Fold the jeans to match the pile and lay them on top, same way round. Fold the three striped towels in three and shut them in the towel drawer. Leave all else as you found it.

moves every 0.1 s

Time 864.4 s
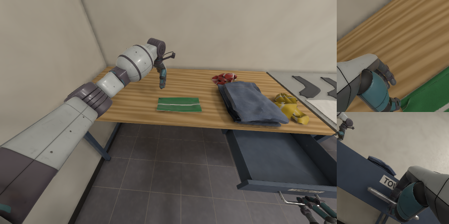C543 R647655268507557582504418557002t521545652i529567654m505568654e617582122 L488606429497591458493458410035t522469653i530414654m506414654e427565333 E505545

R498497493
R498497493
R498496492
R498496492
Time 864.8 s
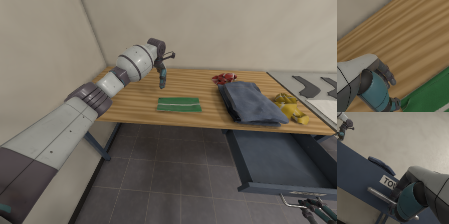C543 R646655266507557582504418557002t521545653i529567654m505568654e616581120 L488606429497591458493458410035t522469653i530414654m506414654e427565333 E505545

R498497492
R498497493
R498496493
R498496493
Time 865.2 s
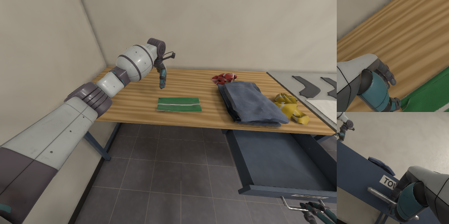C543 R646655263507557582504418557002t521545653i529567654m505568653e616580119 L488606429497591458493458410035t522469653i530414654m506414654e427565333 E505545

R498496492
R498497492
R497497492
R497496493
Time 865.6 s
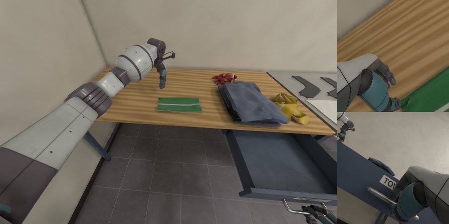C543 R646655261507557582504418557002t521545652i529567654m505568654e615578118 L488606429497591458493458410035t522469653i530414654m506414654e427565333 E505545

R498496493e501490496
R498496493e501490496
R498497492e499493496
R497497492e497495496
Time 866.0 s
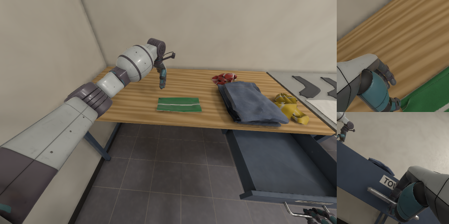C543 R646655259507557582504418557002t521545653i529566654m505568653e615576117 L488607429497591458493457410035t522469653i530414654m506414654e427565333 E505545

R498496493e497495496
hold
hold
hold
R499499500
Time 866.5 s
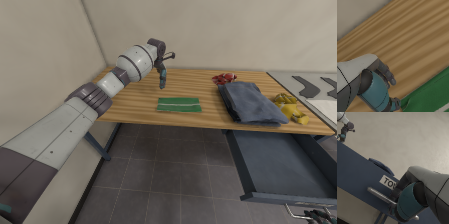C543 R646655257507557582504418557002t521545653i529566654m505568653e615576117 L488607430497591458493457410035t522469653i530414654m506414654e427565333 E505545

hold
hold
hold
R500500500
hold
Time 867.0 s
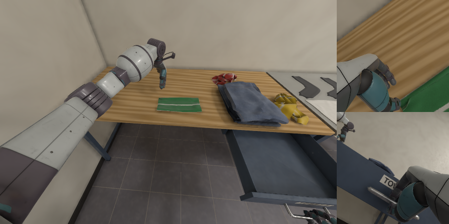C543 R646655258507557582504418557000t521545652i529566653m505567653e615576117 L488607430497591458492458410035t522469653i530414654m506414654e427565333 E505545

hold
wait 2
R499497498t502514496i500492497m501497499
R498495497t500499500i500500501m500500501
R497495497i500501500m500501500
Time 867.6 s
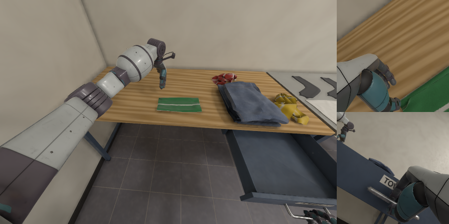C543 R646655258507557582504418557004t521543653i529566654m505567654e615576117 L488607430497591458493458410035t522469653i530414654m506414654e427565333 E505545

Rt500500499
Ri500501499m500501499
Rt501502499i500501499m500501499
R500499499t501499499i500505500m500506500
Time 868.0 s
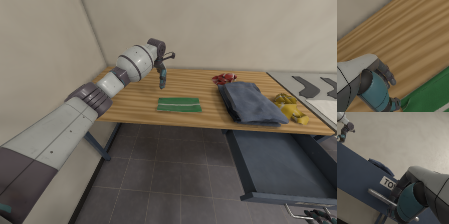C543 R645654257507557582504418557008t521540653i529568653m505569653e615576117 L488607430497591458492458410035t522469653i530414654m506414654e427565333 E505545

Rt501494499i500513500m500512500
Rt501490500i500516501m500514501
Rt501486500i500515501m500513501
Rt500488501i501512501m500512501
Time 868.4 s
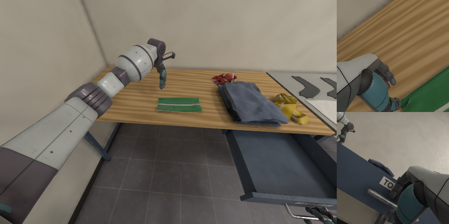C543 R645654257507557582504418557037t522528652i529586654m505585654e615575116 L488607430497591458492458410035t522469653i530414654m506414654e427565333 E505545

Rt500491501i501509501m500510501
Rt500496500
Rt500499500i500503500
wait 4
R499499499
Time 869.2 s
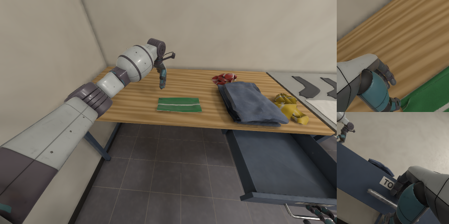C543 R645654257507557582504418557050t522523653i530593655m505593655e615575116 L488607430497591458492458410035t522469653i530414654m506414654e427565333 E505545

hold
hold
hold
R500499500
hold
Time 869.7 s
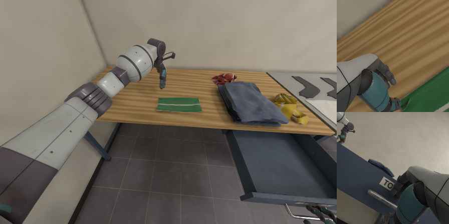C543 R645654257507557582504418557050t522523653i530593655m505593655e614575116 L488607430497591458492458410035t522469653i530414654m506414654e427565333 E505545

hold
hold
R501495490499500501500 Lt500504500i500497500m500497500
R502489479498500501500 Lt500507500i500493500m500493500
R502481472496500500500 L501500500t500507500
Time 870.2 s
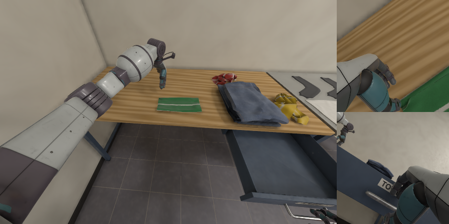C543 R645652254506558581505419558050t522523653i530593655m505593655e614570114 L488607430497591458492458410038t521471653i530413654m506413654e427565333 E505545

R503475473495501500500 L501500500500500501500
R505470484494503502500
R509468498492506503500
R517465509491508502500
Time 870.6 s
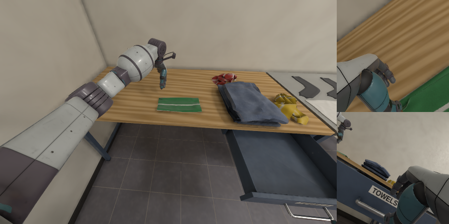C543 R648640246508566574509425566050t522523653i530593655m505593655e611554108 L489607430496591458493457410049t521477653i530407654m506407654e428565334 E505545

R524462513491509502500
R530461516491510502500
R533461518490510502500
R532462520490510502500
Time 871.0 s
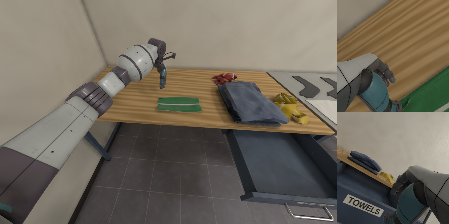C543 R659626251514575564520434573050t522523653i530593655m505593655e611548107 L489607430496590458493457410049t521477653i530407654m506407654e428565334 E505545

R530463522491510502500
R524466523491510502500
R516469523491509502500
R507472522491506501500
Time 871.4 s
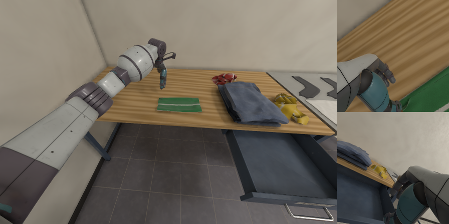C543 R670612260518585550532447578050t522523653i530593655m505593655e615552110 L489607430496590458493457410049t521477653i530407654m506407654e428565334 E505545

R501475523492503501500
R496477527494501502500
R494477531494499502500
R491478535494499502500
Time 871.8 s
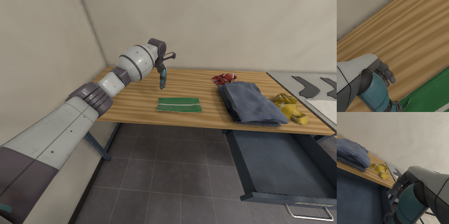C543 R669601271517591539537458583050t522523653i530593655m505593655e626552118 L489607430496591458493457410049t521477653i530407654m506407654e428565334 E505545

R489479538494499502500
R488479540494499502500
R486479542493498502500
R485481544493498502500
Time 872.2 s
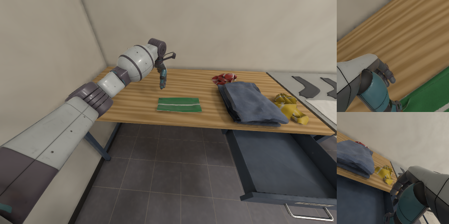C543 R664592288513595530536467587050t522523653i530593655m505593655e643549134 L489607430496591458493457410049t521477653i530407654m506407654e428565334 E505545

R484482546494499503500
R483484546494499503500e538487557
R482485546494498502500e534486558
R481487546494498502500e531487560 Le501497500
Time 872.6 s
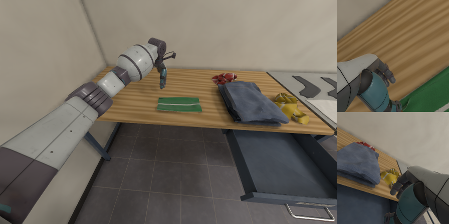C543 R657585304509597522536477590050t522523653i530593655m505593655e659544157 L489606429496590458493457410049t521477653i530407654m506407654e428564333 E505545

R481487546494499502500
R481492544494499502500
R481492543494499502500
R481496540494498502500
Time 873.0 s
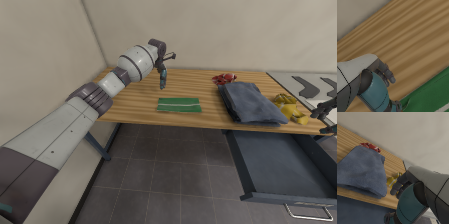C543 R648582325504599512535487593050t522523653i530593655m505593655e668540183 L489607430496590458493457410049t521477653i530407654m506407654e428565334 E505545

R482498536495498502500 L500500499501499500500
R488499522
hold
R500499499
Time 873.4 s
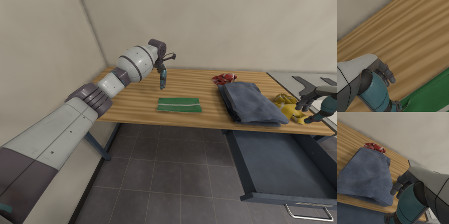C543 R643581335502600507533493594050t522523653i530593655m505593655e671537197 L489608429496591458494458409049t521477653i530407654m506407654e427565333 E505545

L500498499
hold
hold
L500501501
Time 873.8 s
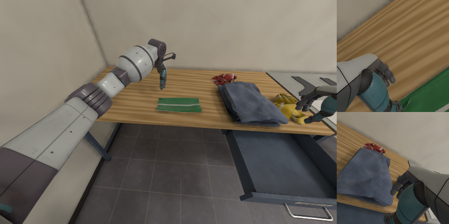C543 R643581335502600508533492594050t522523653i530593655m505593655e671537197 L488607430497591458494458409049t521477653i530407654m506407654e427565333 E505545

R500500501 L500500501
hold
hold
hold
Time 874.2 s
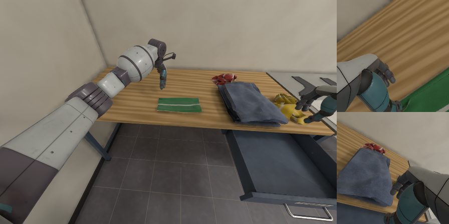C543 R643581335502600508533492594050t522523653i530593655m505593655e671537197 L488607430497591458494458409049t521477653i530407654m506407654e427565334 E505545

R491500514500498500500 L500501500501500500500
R481500529499497500500 L500500499502500500500
R475501537498496500500 L500501499502500499500
R474501536498496500500 L500502500502499499500
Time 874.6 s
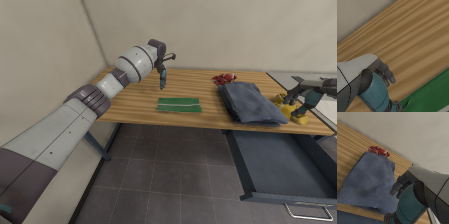C543 R635581347502600506529494596050t522523653i530593655m505593655e672534209 L488608430497592461494461408049t521477653i530407654m506407654e426566333 E505545

R472501534499496500500 L501501498502499500500
R471500533500496500500 L501499497503500500500
R470500533500497500500 L501499496503500500500
R468500534499497500500 L500500497502500500500
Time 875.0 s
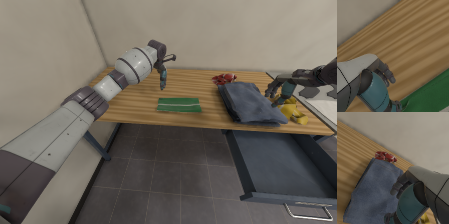C543 R623581361502600504524495597050t522523653i530593655m505593655e670530228 L489607429497593465494464407049t521477653i530407654m506407654e423568332 E505545

R467500534499496500500e491492545 L500500498502499500500
R466500533499496501500e490495543 L500500498502499499500
R466500531499496501500 L501500496502500499500
R466500530500496500500 L502499496503500500500
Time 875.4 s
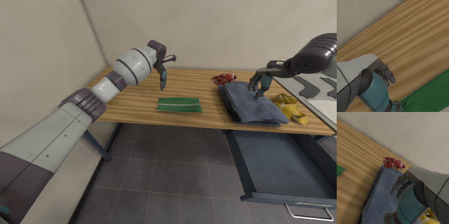C543 R608581374500600502518498598050t522523653i530593655m505593655e665526247 L489607427498595468495468406049t521477653i530407654m506407654e420569331 E505545

R465500530500496500500 L502500495503499500500
R465501529499497500500 L501500496502499500500
R465501529499497500500e482496539 L500500496502500500500
R465501528500496500500e482499536 L501501496502500500500
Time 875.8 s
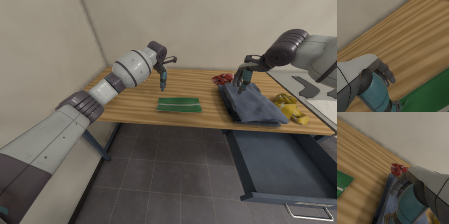C543 R594581387501600500513500599050t522523653i530593655m505593655e658523264 L490607426498596471495471404049t521477653i530407654m506407654e418571330 E505545

R466501526500496501500 L502500496502499499500
R467501525499496501500 L502499496503499499500
R466503524500497500500 L501500494504499500500
R464505524500497500500e478500532 L501501494504499500500
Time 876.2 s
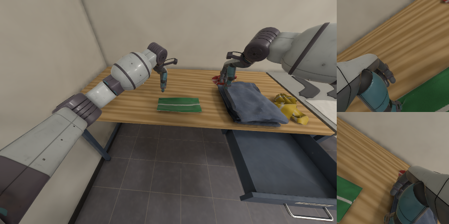C543 R579583398500600499508501600050t522523653i530593655m505593655e649521278 L490607424499597476497476403049t521477653i530407654m506407654e415573328 E505545

R462510525e476503533 L502501493504499500500
R461514525501498500500e474504532 L504502492505499500500
R460518524501498500500e473508532 L504503491505499500500
R460521523501498500500 L503503491505499500500
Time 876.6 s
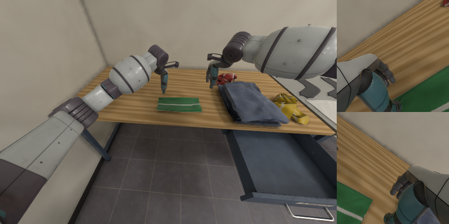C543 R562588408500600499505501600050t522523653i530593655m505593655e638522292 L492607421499599483498483401049t521477653i530407654m506407654e411575326 E505545

R463525520501498500500 L503505490505499500500
R466525517501497500500 L503503491505499499500e491504493
R473528512e480513518 L502506491505499500500
R478529509501498500500e484516514 L502507493505499500500
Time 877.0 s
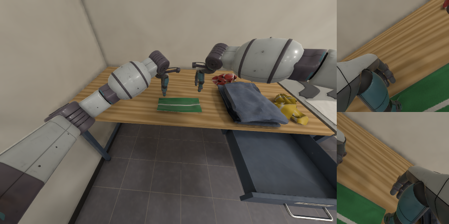C543 R549601415500600499501501600050t522523653i530593655m505593655e627528303 L493611418499600491500491400049t521477653i530407654m506407654e407580323 E505545

R485536504e489519510 L502513493505499500500
R490539502 L501515494506500500500
R493534501e494510505 L500515495505500500500
R496525500e494498504 L499511497504500499500
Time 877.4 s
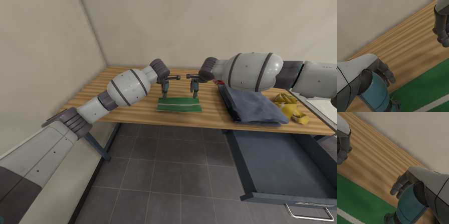C543 R544615415500600499500501600050t522523653i530593655m505593655e622533307 L493615415500600499500499400049t521477653i530407654m506407654e404584320 E505545

R499513499 L499507498
hold
hold
hold
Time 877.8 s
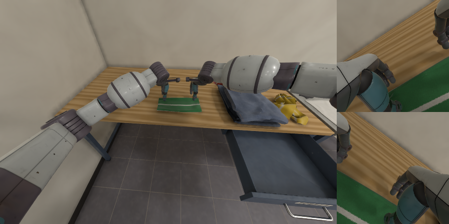C543 R544617415500600500501500600050t522523653i530593655m505593655e621533308 L493617415500600500500500400049t521477653i530407654m506407654e403585319 E505545

hold
hold
L500499500
R500499500
hold
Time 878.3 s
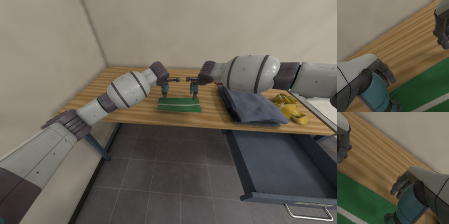C543 R544617415500600500500500600050t522523653i530593655m505593655e622533308 L493617415500600500500500400049t521477653i530407654m506407654e403585319 E505545

hold
hold
R500504500499500500500 L500503501
R500508501 L500507501499500501500
R500511501499500500500 L500510502498500501500
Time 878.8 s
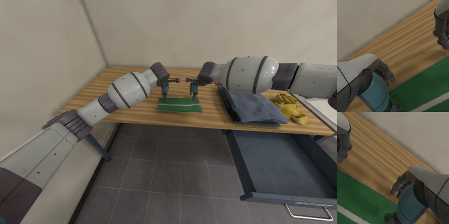C543 R544619415500600499500501600050t522523653i530593655m505593655e621533308 L493619416500600499500499400049t521477653i530407654m506407654e404586319 E505545

R500510502499500500500 L500510502
R500509501498500501500 L500509502499500500500
R500508501 L500508501499501500500
R501505501 L500505501
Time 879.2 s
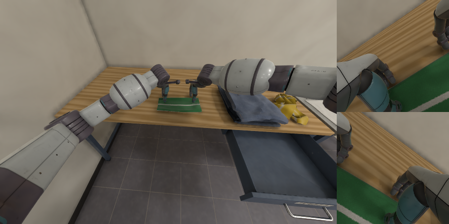C543 R544623416499600497500503600050t522523653i530593655m505593655e620535309 L493623416499600497499497400049t521477653i530407654m506407654e405587319 E505545

L500502500499500500500
L500500500
hold
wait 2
R500501500 L500501500
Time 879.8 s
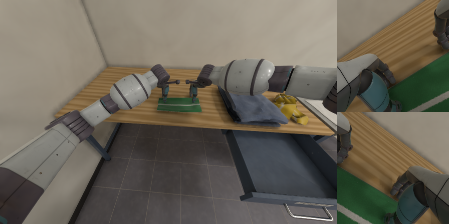C543 R544623416499600497500503600050t522523653i530593655m505593655e620535309 L493623416500600496500496400049t521477653i530407654m506407654e405587319 E505545

R500502500 L500502500
R500504500 L500504500
R500504500 L500504500
R500504500 L500504500
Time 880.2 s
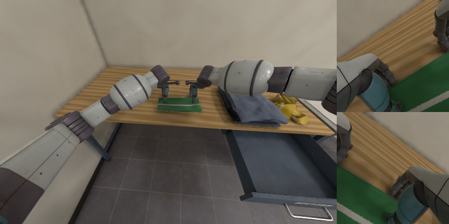C543 R544625416499600497500503600050t522523653i530593655m505593655e620536309 L493624417500600497500497400049t521477653i530407654m506407654e405587319 E505545

R500503500
R500503500 L499504500
Rm501500500
Li500499500
R500503500 L500504500i500499501
hold
Rt500503500i500496500m500496500 Lt500495500i500502500m500503500
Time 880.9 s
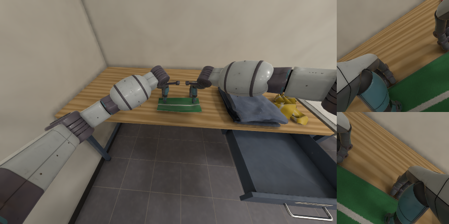C543 R544625416499600497500503600050t521523653i530593655m506593655e620536309 L493624417500600497500497400049t521477653i530407655m506407654e405588319 E505545

R500503499t500505500i500495500m500495500 L500504499i500505500m500505500
R500503497m500495500 L500504497t500495500i500506500
R500503496t500504500i500494500m500495500 L500504496t500496500i500505500m500505500
R500503497t500503500i500494500m500495500 L499504496t500496500i500506500m500505500
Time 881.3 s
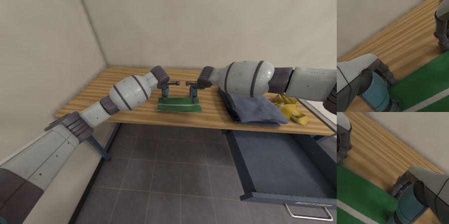C543 R544625415499600497500503600041t521528653i530590655m506587655e620536309 L493624416500600497500497400040t522471653i530410655m506412654e404588318 E505545

R500504497t500503500i500494500m500495500 L500504497i500506500m500505500
R500504497t500503500i500494500m500495500 L500504497t500496500i500506500m500505500
R500504496t500503501i500494500m500495500 L500505496t500496500i500507499m500505500
R500505496t500503501i500493500m500495500 L500505496t500496500i500507499m500505500
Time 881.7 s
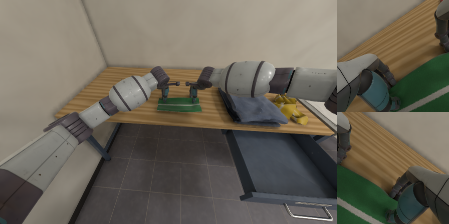C543 R544625414499600497500503600029t521532653i530583655m506580655e621536308 L493624415500600497500497400029t522467653i530415655m506419654e404588318 E505545

R500505496t500504500i500493499m500495500 L500504497t500496500i500507499m500505500
R500505497t500505500i500493500m500495500 L500504497t500496500i500505500m500505500
R501505497t500505500i500493500m500495500 L500504497t499496500i500504500m500505500
R501505497m500495500 L500504497t499496500i500505500m500505500
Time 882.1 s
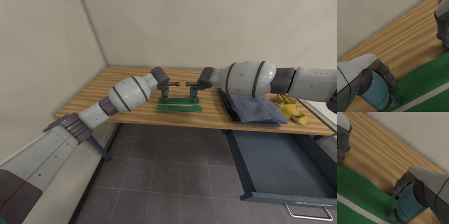C543 R544625413499600497500503600017t521538653i530576655m506574655e621535308 L493624413500600497500497400019t522462653i530420655m506425655e403589318 E505545

R501505497t500505500i500493499m500495500 L500504497t499496500i500506500m500505500
R500505497t500505500i500493500m500494500 L500504497t500495500i500506500m500505500
R500505497t500505500i500494500m500494500 L500504497t500495500i500506500m500505500
R500505497t500505500i500494500m500494500 L500505497t500495500i500507500m500506500
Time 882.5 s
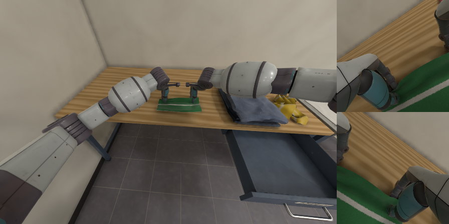C543 R544625412499600497500503600006t521543654i530569656m506568655e622535308 L493624412500600497500497400008t522457653i530427655m506431655e403589317 E505545

R501505497t500505500i500492499m500494499 L500504497t499495500i500506500m500506500
R501505497t500506500i500492499m500493499 Lt499495500i500507500m500506500
Rt500502499i500495498m500497499 L500505499t500494499i500508499m500507499
Rt501514496i499488496m500495498 Lt500498499m500503499
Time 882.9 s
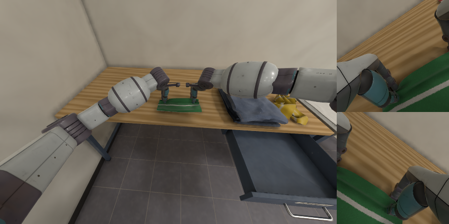C543 R544624411499600497500503600001t521543654i530565656m506564656e623535307 L493623412500600497500497400003t522456654i530431656m506435656e402589317 E505545

Rt503526491i499482493m500491495 Lt501486496i500510496m500506497
R501505500t504535486i498478490m501488494 L500505500t502474491i499517493m501509495
Lt503466487i499521491m501512494
L500504500
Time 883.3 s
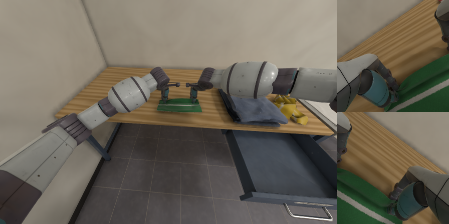C543 R544625411499600497500503600000t521544654i532562655m507563655e623535307 L493623411500600497500497400000t522454654i534435655m506437655e403589317 E505545

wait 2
Lt503467486
hold
R501501499 L500502500
R501497498500500499500 L500498498501500500500
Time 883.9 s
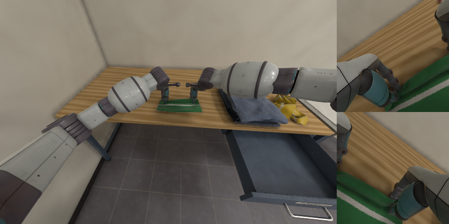C543 R544624410499600497500503600000t521544654i532562655m507563655e623535307 L493623411500600496500496400000t522454654i536437654m506438655e403589317 E505545

R501490496 L500492496501501500500
R501482493501501499500 L500485494501501500500
R501477491502501500500 L500480493502501500500t503468487
R501478491502501500500e509493493 L500480492502501500500
